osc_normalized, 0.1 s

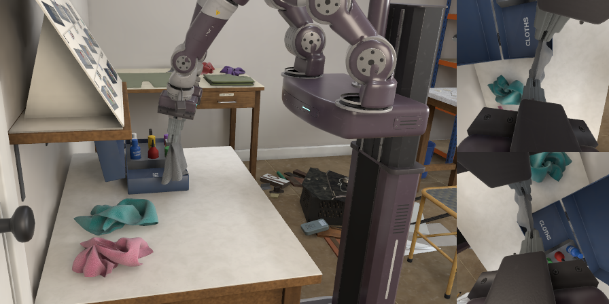R 454 -150 191, 24 26 -93, 95 -27 17, 4. L 481 -52 189, 12 -19 -97, -95 26 -17, 3. Base. Camera 612 1099 574, -23 -91 -35, -97 23 3

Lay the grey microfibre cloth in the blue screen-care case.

[0.036, -0.069, 0.000, -0.015, -0.005, 0.041, 0.92, 0.020, -0.062, -0.003, 0.001, -0.019, 0.052, 1.00, 0.000, 0.000, 0.000]
